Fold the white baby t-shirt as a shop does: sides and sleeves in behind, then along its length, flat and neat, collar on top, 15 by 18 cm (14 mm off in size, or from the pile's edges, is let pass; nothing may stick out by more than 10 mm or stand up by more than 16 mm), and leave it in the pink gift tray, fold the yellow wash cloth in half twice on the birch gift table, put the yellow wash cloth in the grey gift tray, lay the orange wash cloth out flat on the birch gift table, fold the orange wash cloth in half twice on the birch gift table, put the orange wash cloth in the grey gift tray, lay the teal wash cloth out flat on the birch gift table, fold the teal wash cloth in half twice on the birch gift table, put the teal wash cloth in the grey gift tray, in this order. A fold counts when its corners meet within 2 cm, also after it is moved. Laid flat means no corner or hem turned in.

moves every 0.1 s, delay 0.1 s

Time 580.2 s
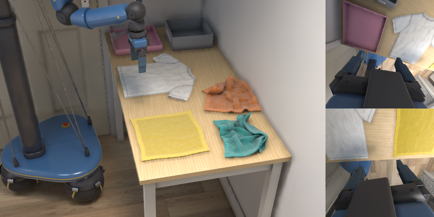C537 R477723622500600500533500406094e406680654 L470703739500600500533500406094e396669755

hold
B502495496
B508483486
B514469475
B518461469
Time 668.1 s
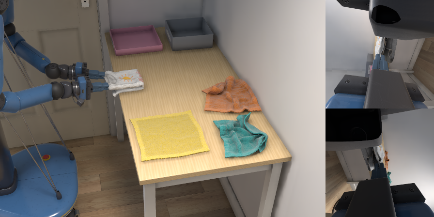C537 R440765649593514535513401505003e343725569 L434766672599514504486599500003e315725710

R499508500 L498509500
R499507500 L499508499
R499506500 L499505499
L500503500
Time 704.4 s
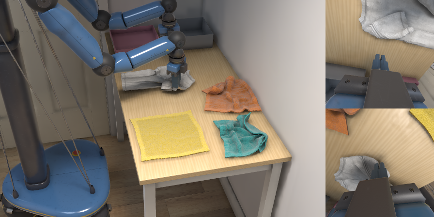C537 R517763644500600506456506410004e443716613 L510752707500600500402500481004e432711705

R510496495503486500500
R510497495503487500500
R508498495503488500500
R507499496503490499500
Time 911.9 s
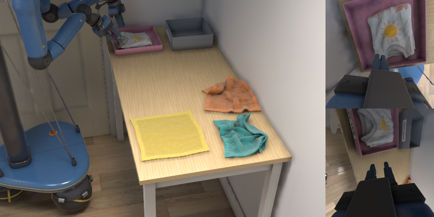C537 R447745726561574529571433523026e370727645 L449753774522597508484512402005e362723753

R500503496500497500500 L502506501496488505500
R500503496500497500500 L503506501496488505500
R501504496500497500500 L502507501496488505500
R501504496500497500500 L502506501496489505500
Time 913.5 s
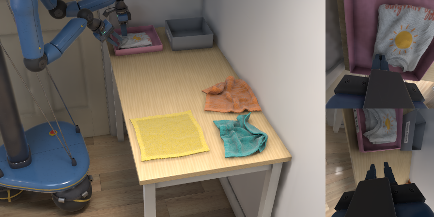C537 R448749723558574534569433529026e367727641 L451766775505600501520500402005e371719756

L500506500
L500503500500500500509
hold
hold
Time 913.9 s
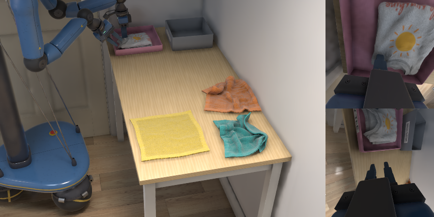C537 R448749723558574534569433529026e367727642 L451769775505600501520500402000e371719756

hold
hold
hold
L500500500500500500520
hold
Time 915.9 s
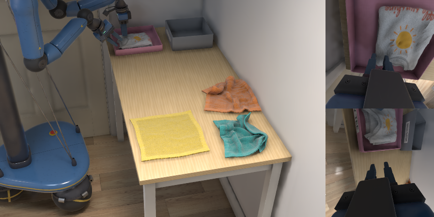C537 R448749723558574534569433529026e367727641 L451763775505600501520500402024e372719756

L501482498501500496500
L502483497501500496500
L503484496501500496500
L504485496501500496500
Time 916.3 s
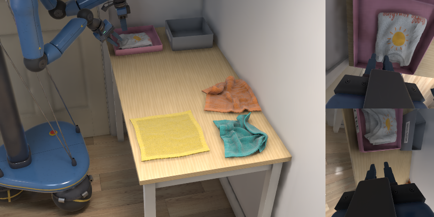C537 R448749723558574534569433529026e367727642 L452755774511599502520500402024e371719756

L504486496500500496500
L503489497500500497500
L502493498501500498500
L501496498
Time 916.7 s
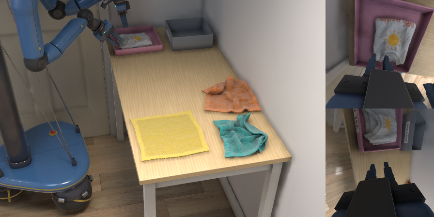C537 R448749723558574534569433529026e367727642 L453749772516599503520500402024e370719755

hold
hold
hold
R502500499499500501503 L501500500500503500504
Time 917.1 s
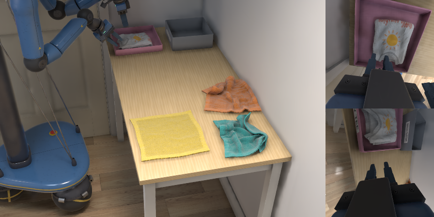C537 R448749723558574534569433529026e367727642 L453748772517598504520500402024e370719755

R505500497498500502500 L502500498500506500500
R508501496498500503500 L503501496500508501500
R510501495498500505500 L504501495500510502500
R513501494497501506500 L505501494501512502500
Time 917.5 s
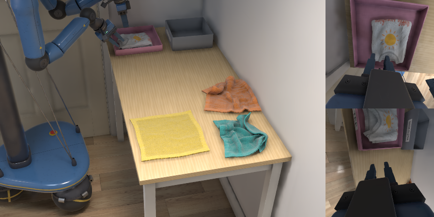C537 R450749721555577532571437530029e368727643 L454749771516599502510501401028e371719755

R514501493496501506500 L506501494501513501500
R514501493496501506500 L506501494501514501500
R514501493497501506500 L505502494501514501500
R514501493497501506500 L505501493501514502500
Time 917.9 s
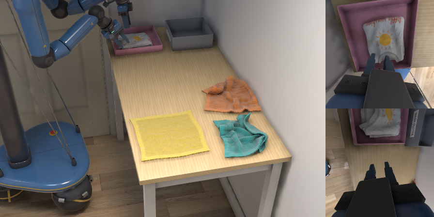C537 R456750718548583528577445532029e373727649 L457749768514599501490502401028e374718755

R513501493496501506500 L506501493501513502500
R514501493496501506500 L506501494501513501500
R514502493497501507500 L506502494501514501500
R514501493497501507500 L506501493501514502500
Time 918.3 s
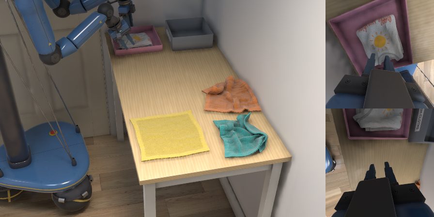C537 R463750715540589523582454534029e380726654 L459750765512599499469503405028e377716754

R514501493496501506500 L506501493501514502500
R514501493496501506500 L505501494501514501500
R514501493497501506500 L505501494500513501500
R514501493497501506500 L506501494500513502500
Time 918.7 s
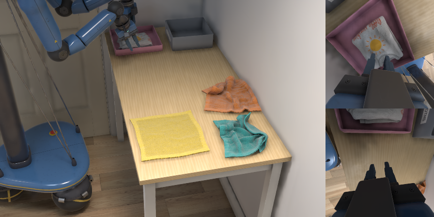C537 R469751712531593518587465535029e388724658 L462751762509600499450504414028e380715753

R513501493496501506500 L506501493501514502500
R514501493496501506500 L505501493501514501500
R514501493497501506500 L505501494501513501500
R514501493497501506500 L505502494501514502500
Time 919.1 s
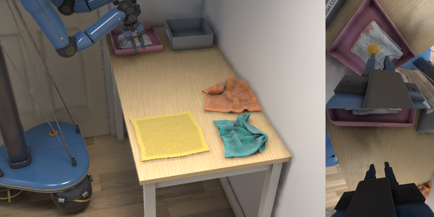C537 R475752709522597512590475535029e397722662 L464752760506600498433503426028e383713753

R514501493496501506500 L506502493501514502500
R514501493496501506500 L506501493501514501500
R513501493497501506500 L506501494501513501500
R514501492497501506500 L505501494501513502500
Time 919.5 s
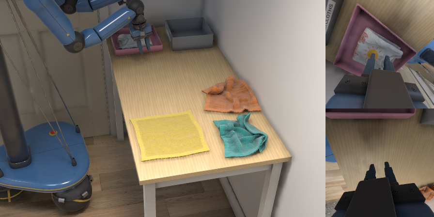C537 R481752706513599507593486535029e405718665 L467752757504600499418502442028e387711752

R514501493496501506500 L505501494501514502500
R513501494497501506500 L505501494501513501500
R511501495497501505500 L505501495501511501500
R508501496498501504500 L504500496500508501500
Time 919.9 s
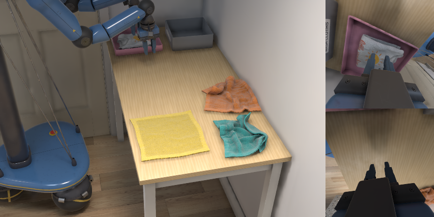C537 R488753702503600501594497534029e416712668 L470753754500600500408500461028e391708750

R505500496499500503500 L502500497500506500500
R503499498499500501500
R501499500 L500500499500501500500
hold
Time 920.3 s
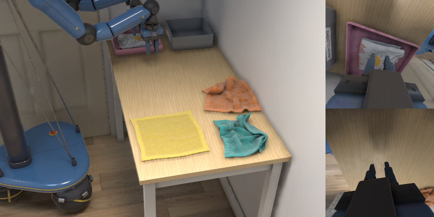C537 R489753701500600500594500533029e418710668 L470753753500600500406500466028e391707750

hold
hold
L499499500 B501496500
B501490499
B502481497
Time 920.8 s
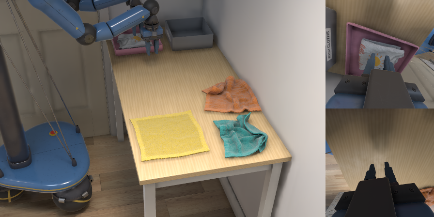C537 R490753701500600500594500533029e418710668 L471753752500600500406500467028e392707749

L501500498 B503473495
B503466495
B504460494
R500500498 B505454493
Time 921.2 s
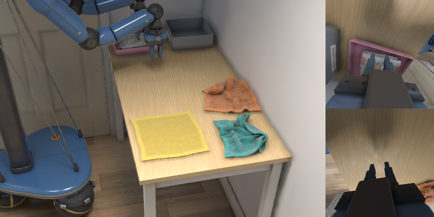C537 R495753687500600500595500532029e423710657 L477753739500600500405500468028e397707739

B505449492
B505444491
B506440491
B506436490
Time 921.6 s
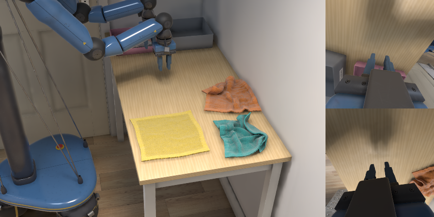C537 R505753662500600500596500529029e431710634 L488753714500600500405500470028e407707717

B506434490
B506432489
B507432489
B507432489
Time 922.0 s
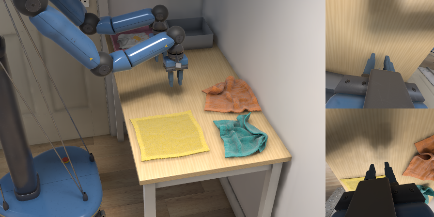C537 R516753629500600500596500526029e441710605 L501753682500600500404500473028e420707688

B506432490
B506434490
B506437490
B506441491
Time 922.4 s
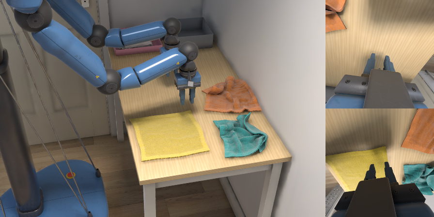C537 R528753592500600500597500523029e453710567 L514753645500600500403500477028e435707651

B505445492
B505450492
B504456493
B504462494
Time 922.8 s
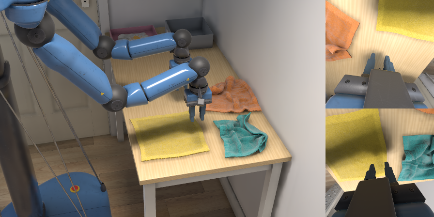C537 R534753569500600500598500521029e458710548 L522753623500600500402500479028e442707633

B503469495
B503476496
B502484497
B501491499
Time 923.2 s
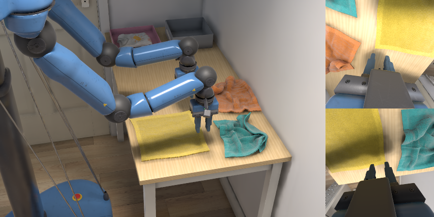C537 R538753555500600500598500519029e462710533 L526753608500600500402500480028e447707618

hold
hold
hold
hold
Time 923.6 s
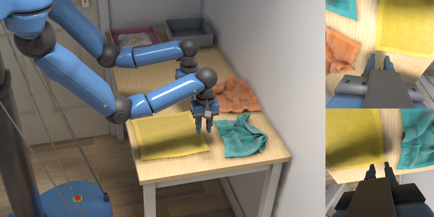C537 R538753554500600500598500519029e463710531 L526753608500600500402500480028e448707616

hold
hold
hold
hold
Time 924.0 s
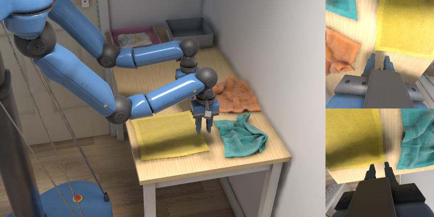C537 R538753554500600500598500519029e463710531 L527753607500600500402500480028e448707616

hold
R500503500 L500503499
R501507498 L500507498
R501512497 L500512497
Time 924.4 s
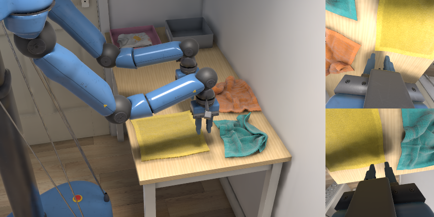C537 R538754554500600500598500519029e463710531 L526754607500600500402500480028e448707616

R501515497 L501515496
R501518497500499500500 L501518496
R501519498 L501519497
R501520499 L500520498
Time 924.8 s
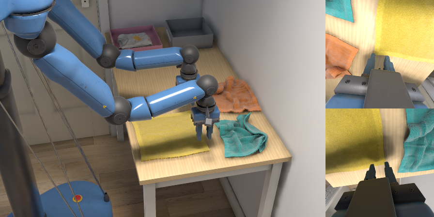C537 R539762552500600500598500520029e462711530 L527761606500600500402500480028e448707615

R500520499 L500520499500499500500
R500519499 L500519499
R500517500 L500516500
R500512500 L499512500
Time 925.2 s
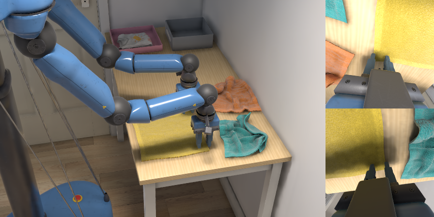C537 R539770552500600500598500520029e462711530 L527770605500600500402500479028e448707615

R500508500 L499509500
R499504500
R499502500500499500497
L500503500
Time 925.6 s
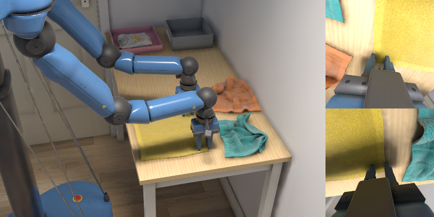C537 R539773552500600500598500520029e462711530 L527773605500600500402500479028e448707615

hold
hold
hold
hold
R500502500500500500497 L500502500500500500497
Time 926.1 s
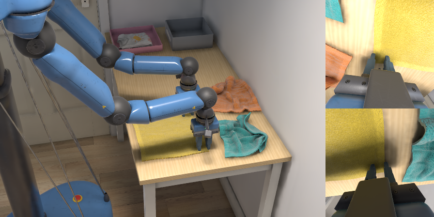C537 R539773552500600500598500521026e462711530 L527773605500600500402500479028e448707615

R500502500500500500508
R500502500500500500497
L500503500500500500508
L500503500500500500497
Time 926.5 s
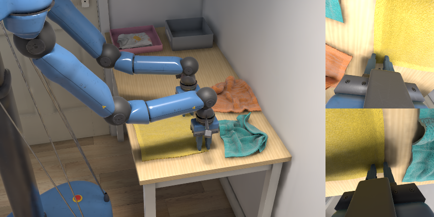C537 R539773552500600500598500521023e462711530 L527773605500600500402500479025e448707615

R500502500500500500497
hold
R500502500500500500497 L500502500500500500508
L499502500500500500497
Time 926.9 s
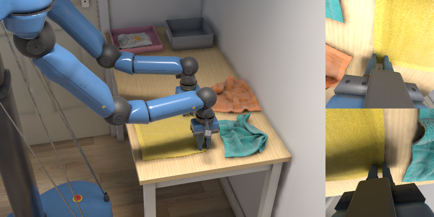C537 R539773552501600500598500521016e462711530 L527773605500600500402500479022e448707615

R500502500500500501497
hold
R501502500500500500497 L500503500500500501508
L500503500500500501497
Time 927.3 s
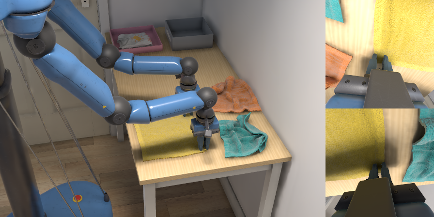C537 R539773552500600500598500521011e462711530 L527773605501600500402501479019e448707615

R500502500500500500497
hold
L500502501500500500497
hold
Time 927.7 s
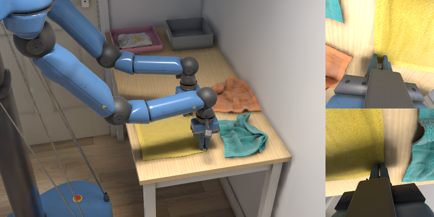C537 R539773552500600500598500521009e462711530 L527773605500600500402500479015e448707615

L500503500500500500497
hold
L499502500500500500497
hold
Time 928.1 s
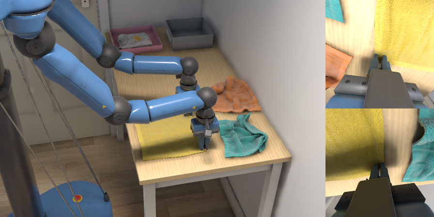C537 R539773552500600500598500521009e462711530 L527773605500600500402500479010e448707615

L500503500500500501497
hold
L500503501500500500497
hold
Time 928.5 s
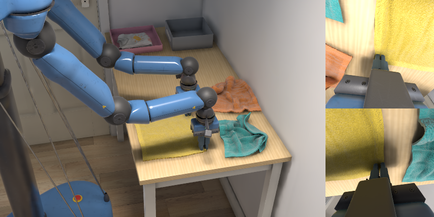C537 R539773552500600500598500521009e462711530 L527773605500600500402500479000e448707615

hold
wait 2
L499499500
L498496500
L499494500
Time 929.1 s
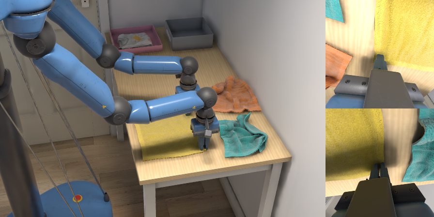C537 R539773552500600500598500521009e462711530 L527772605500600500402500479000e448707615

L499492500
hold
hold
L501500500
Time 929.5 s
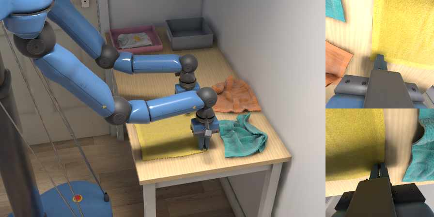C537 R539773552500600500598500521009e462711530 L526770605500600500402500479000e447708615

hold
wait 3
L501500499
hold
hold
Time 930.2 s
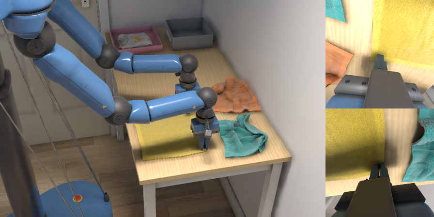C537 R539773552500600500598500521009e462711530 L526770605500600500402500479000e447708615

hold
L499501500500500500540
hold
L499500500
L499500500
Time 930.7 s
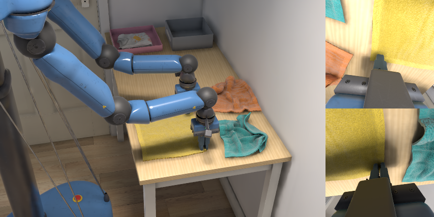C537 R539773552500600500598500521009e462711530 L526770605500600500402500479000e447708615

L498501500
hold
L500502500
L500504500
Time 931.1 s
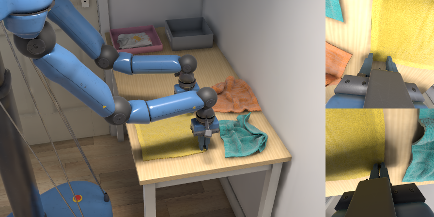C537 R539773552500600500598500521009e462711530 L525770605500600500402500479040e446708615

L500506500
L500506500
L501505500
L501505500
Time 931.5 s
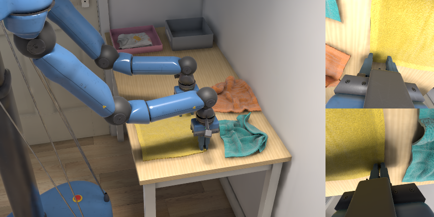C537 R539773552500600500598500521009e462711530 L525772605500600500402500479040e446708615

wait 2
L500504500
hold
L500504500500500500497
L500504500500500500496
L500504500500500500508
